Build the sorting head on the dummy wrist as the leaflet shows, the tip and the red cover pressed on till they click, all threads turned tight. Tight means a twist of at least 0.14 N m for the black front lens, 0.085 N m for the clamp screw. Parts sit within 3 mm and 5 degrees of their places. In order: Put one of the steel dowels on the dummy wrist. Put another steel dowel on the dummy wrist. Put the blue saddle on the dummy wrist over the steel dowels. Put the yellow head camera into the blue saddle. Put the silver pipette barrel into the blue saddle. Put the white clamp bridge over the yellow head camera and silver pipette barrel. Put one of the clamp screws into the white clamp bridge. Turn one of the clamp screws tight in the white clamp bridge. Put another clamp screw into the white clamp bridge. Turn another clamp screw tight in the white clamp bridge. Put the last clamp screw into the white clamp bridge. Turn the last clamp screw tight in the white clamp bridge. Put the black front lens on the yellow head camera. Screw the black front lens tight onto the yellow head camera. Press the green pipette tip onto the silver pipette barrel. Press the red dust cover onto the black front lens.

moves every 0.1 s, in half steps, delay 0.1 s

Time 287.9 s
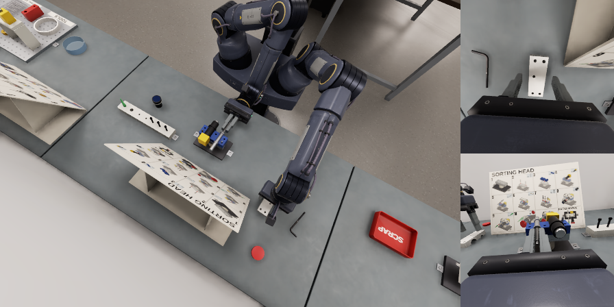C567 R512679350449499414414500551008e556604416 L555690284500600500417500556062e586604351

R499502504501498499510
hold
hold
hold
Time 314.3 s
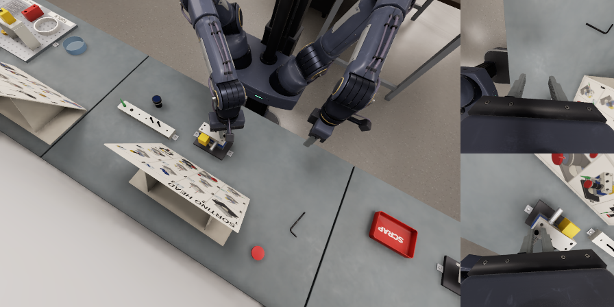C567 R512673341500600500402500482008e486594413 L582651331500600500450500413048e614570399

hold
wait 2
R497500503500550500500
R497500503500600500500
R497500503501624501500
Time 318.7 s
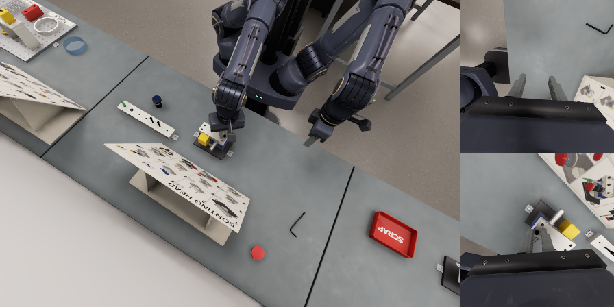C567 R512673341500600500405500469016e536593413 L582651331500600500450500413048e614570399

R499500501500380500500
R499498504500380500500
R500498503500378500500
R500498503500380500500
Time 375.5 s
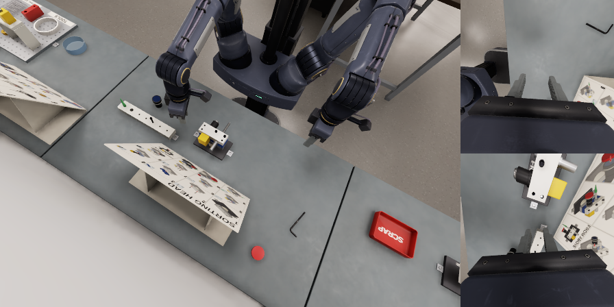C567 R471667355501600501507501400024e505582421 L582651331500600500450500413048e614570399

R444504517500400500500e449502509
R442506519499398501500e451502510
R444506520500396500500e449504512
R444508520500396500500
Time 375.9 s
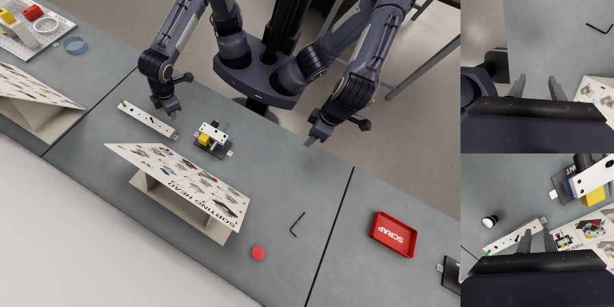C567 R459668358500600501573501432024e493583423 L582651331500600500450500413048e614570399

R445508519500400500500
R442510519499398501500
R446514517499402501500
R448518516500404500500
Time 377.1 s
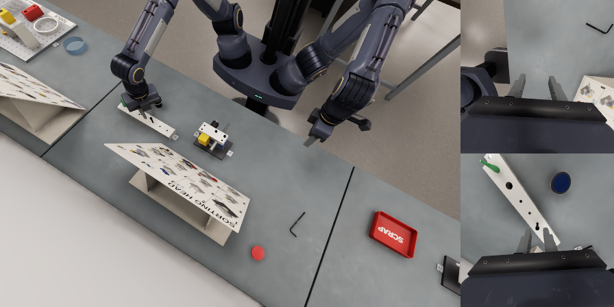C567 R438680364499600500586500550024e474589426 L582651331500600500450500413048e614570399

hold
R501510501
R500520503
R500526503500500497500
R500522503
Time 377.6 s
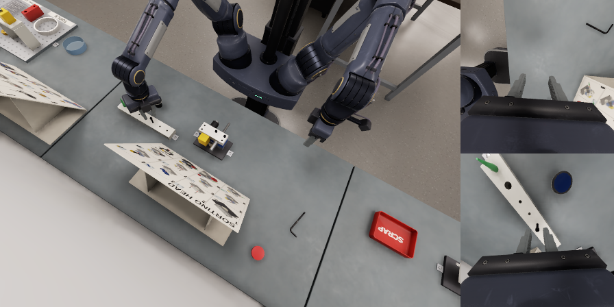C567 R438683364500600500586500550024e473590425 L582651331500600500450500413048e614570399

R500514503
hold
hold
R501498501500500500476
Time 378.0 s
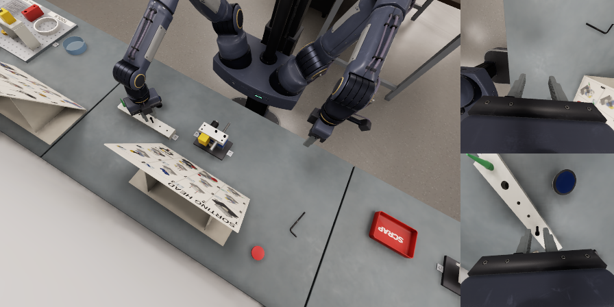C567 R438686364501600500586499550024e472591425 L582651331500600500450500413048e614570399

hold
hold
hold
R500498503
hold
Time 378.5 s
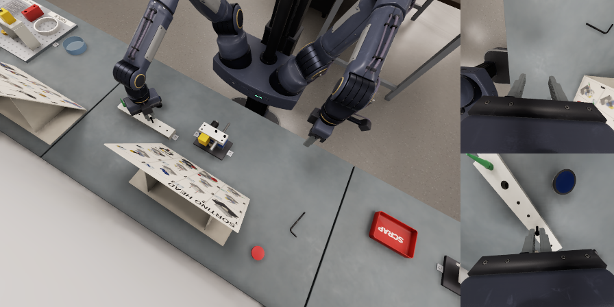C567 R438686364501600500586499550008e472591425 L582651331500600500450500413048e614570399

hold
hold
R500482500
R500462500
R501440501
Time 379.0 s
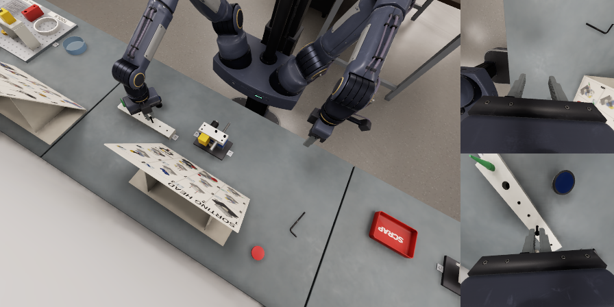C567 R438684364501600500586499550008e473590425 L582651331500600500450500413048e614570399

R507428501500494500500e517480514
R523426497499470501500
R544436493500446500500
R562448488500424500500
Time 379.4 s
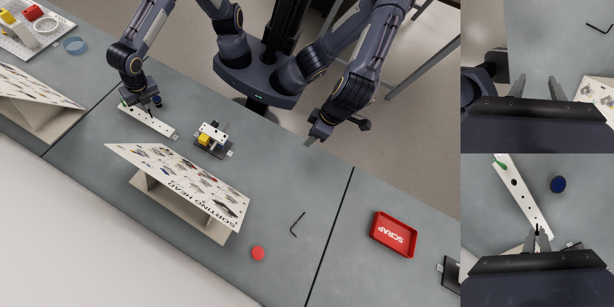C567 R443668363500600500574500567008e476585430 L582651331500600500450500413048e614570399

R569462487500412500500
R576470485500404500500
R575474484500404500500
R575478484499404501500
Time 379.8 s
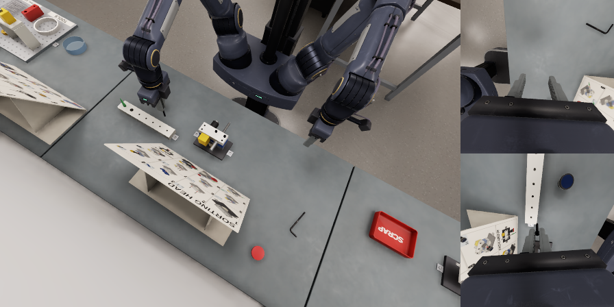C567 R459661360500600500514500599008e479582433 L582651331500600500450500413048e614570399

R573480485499406501500
R573480485500406500500
R575480484499404499500
R575482484499404499500
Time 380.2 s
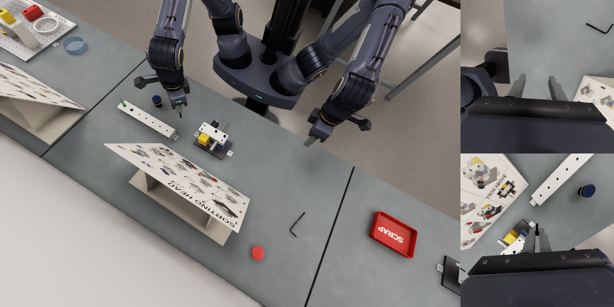C567 R474657356500600500446500584008e480581433 L582651331500600500450500413048e614570399

R573486485500404500500e513502484
R569492487500412500500
R562498488500422500500
R544510493500444500500
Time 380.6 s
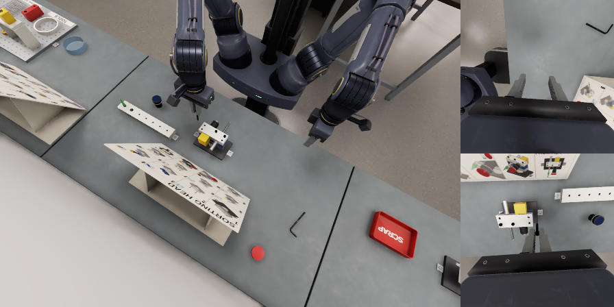C567 R489655353500600500406500534008e482582430 L582651331500600500450500413048e614570399

R528520497499462499500
R511520500499482499500
R503514503
R501508501
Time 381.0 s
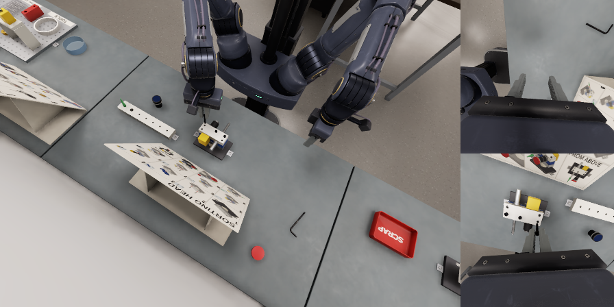C567 R493659352501600500401501517008e482583428 L582651331500600500450500413048e614570399

R500504503
hold
hold
hold
hold
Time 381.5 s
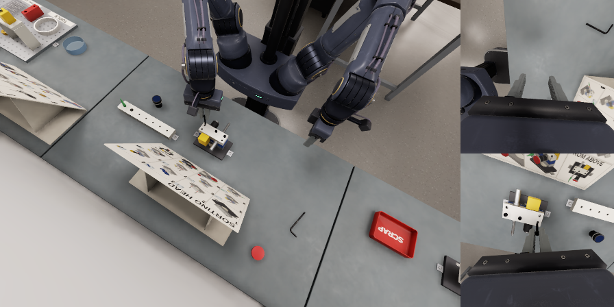C567 R493660352501600500402501518008e482583428 L582651331500600500450500413048e614570399

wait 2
R499500501
R499502501501500501500
R497504500
R499504499
R499506501
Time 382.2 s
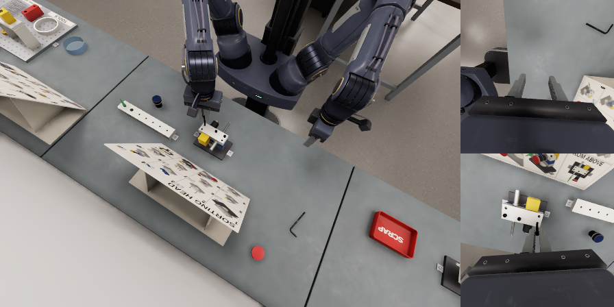C567 R493661352500600501402500518008e482584427 L582651331500600500450500413048e614570399

R500508503
R500508503
R499508501
R499508501
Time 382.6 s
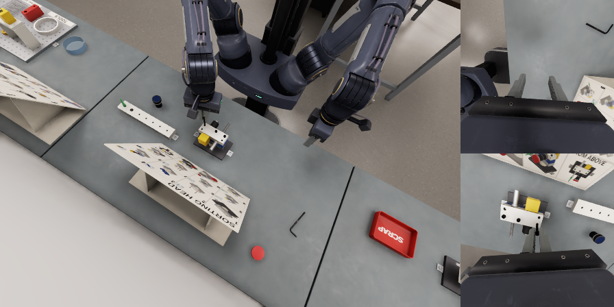C567 R493662352500600501402500518008e482584427 L582651331500600500450500413048e614570399

R500508503
R500510503
R500510503
R500510503
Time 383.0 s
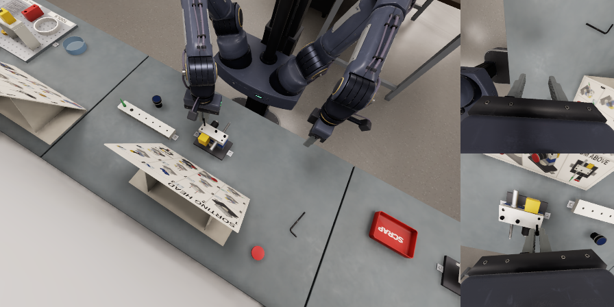C567 R492665352500600501402500518008e481585426 L582651331500600500450500413048e614570399

R500510503
R500510503
R500510503
R500510503
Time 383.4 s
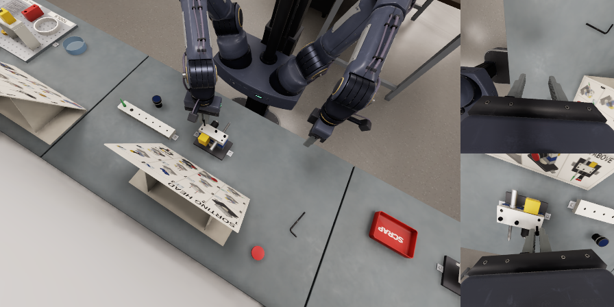C567 R492667352500600500402500518008e481585426 L582651331500600500450500413048e614570399

R501510501
R501510501
R500510503
R500510503
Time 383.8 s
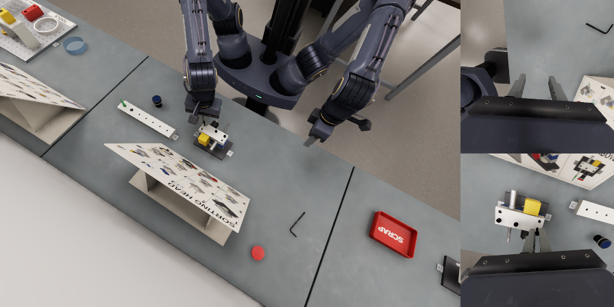C567 R493670352500600501402500517008e481586425 L582651331500600500450500413048e614570399

R500510503
R500510503
R499508501
R500508503
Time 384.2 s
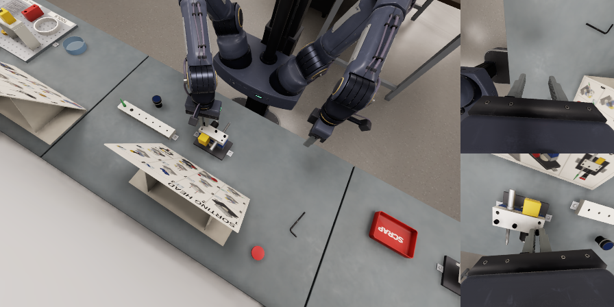C567 R493672352500600501402500518008e481586424 L582651331500600500450500413048e614570399

R500510503
R500508503
R500498503
hold
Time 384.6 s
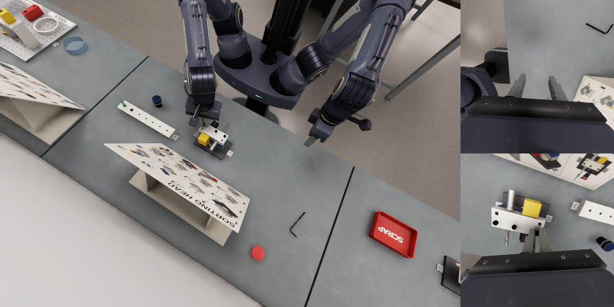C567 R493673352500600500402500518008e480587424 L582651331500600500450500413048e614570399

hold
hold
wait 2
R499500501501550501500
R499500501501600501500
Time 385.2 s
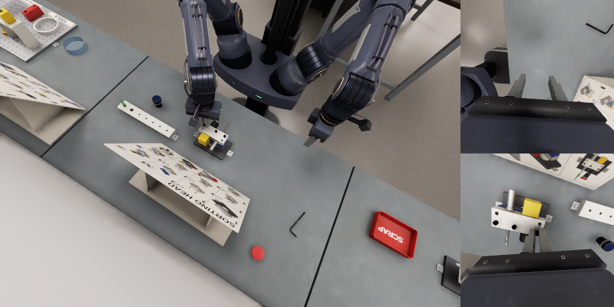C567 R493673352500600501405500531008e481586424 L582651331500600500450500413048e614570399

R500500503500618503500
R500500503499618501500
R501500501500620500500
R501500501500622500500
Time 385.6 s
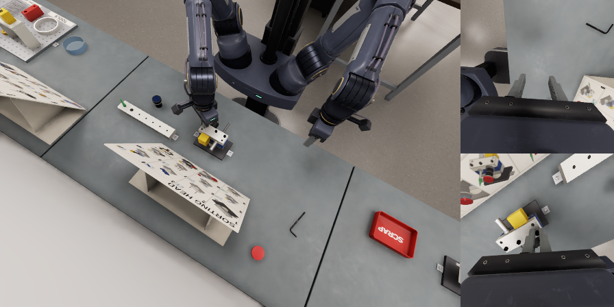C567 R492673352500600501463499593008e487584424 L582651331500600500450500413048e614570399

R501500501500622500500e540492494
R503500500500624500500
R501500499501620501500
R501500499499620501500
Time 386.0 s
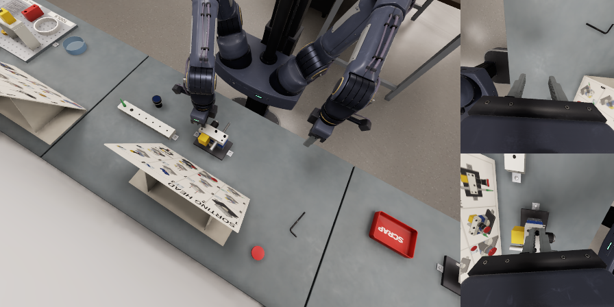C567 R492673352500600502550498586008e495582423 L582651331500600500450500413048e614570399

R501500499499622501500
R501500496499622501500
R501500496499622501500
R500500497499622501500
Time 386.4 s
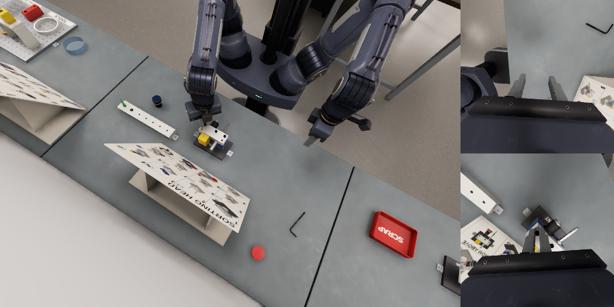C567 R493673352500600502599499515008e502582422 L582651331500600500450500413048e614570399

R499500496497622500500e542500491
R499500496499622501500
R499500496497622503500
R499500496497620503500
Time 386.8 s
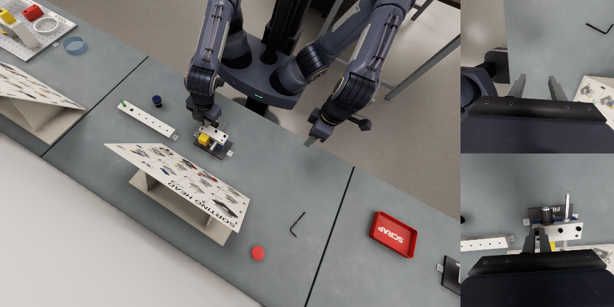C567 R493673352501600502580500440008e509582421 L582651331500600500450500413048e614570399

R497500497499622501500
R497500497499620501500
R497500497497620503500e548514488
R496500499497622503500
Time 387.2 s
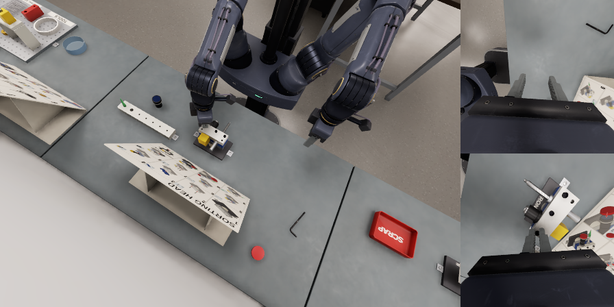C567 R493673352501600501492501400008e520584419 L582651331500600500450500413048e614570399

R496500499500620503500
R496500499500622503500
R497500500499620501500
R497500500499620501500e544526484
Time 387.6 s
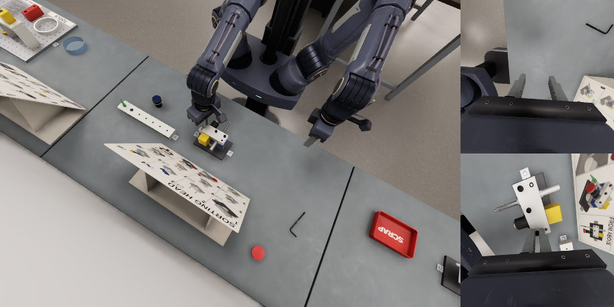C567 R493673352500600501417501444008e529588416 L582651331500600500450500413048e614570399

R497500500500620503500
R497500500500614503510
R499500501499572501507
R499500501499526501500
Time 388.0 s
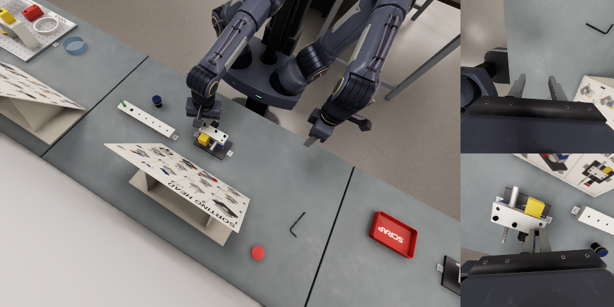C567 R493673352500600501401500513008e535592414 L582651331500600500450500413048e614570399

hold
hold
hold
hold
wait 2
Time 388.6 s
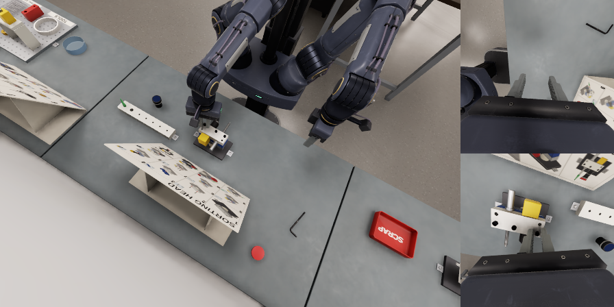C567 R493673352499600501402499517015e536593413 L582651331500600500450500413048e614570399

hold
R499498504
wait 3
R499498504500450500500
R499496504500400497500e470478510
R499496504500382497500
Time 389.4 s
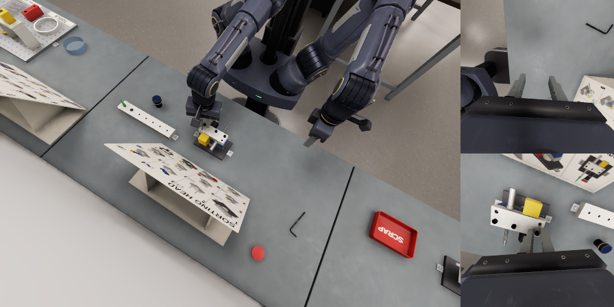C567 R493673352499600501400499503015e535592414 L582651331500600500450500413048e614570399

R499498501500380500500
R500498503500380500500
R500498503499376499500
R500498503499376499500
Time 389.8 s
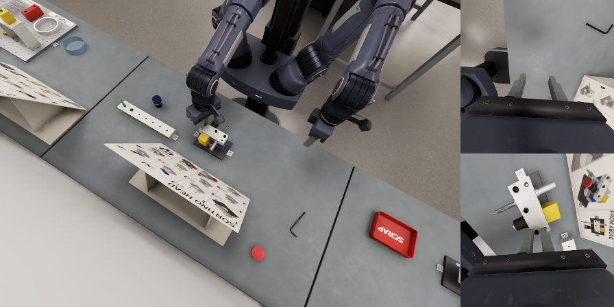C567 R493673352500600501443500418015e524585418 L582651331500600500450500413048e614570399

R499498501499382499500
R499498501500378500500e460490509
R500498503500378500500
R501498504500378500500
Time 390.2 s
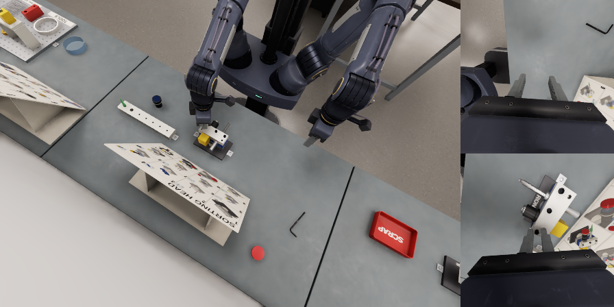C567 R493673352500600501529500404015e515582420 L582651331500600500450500413048e614570399

R499498504499380499500
R499500504499382499500
R499498501500380500500
R499498501500378500500e466502503
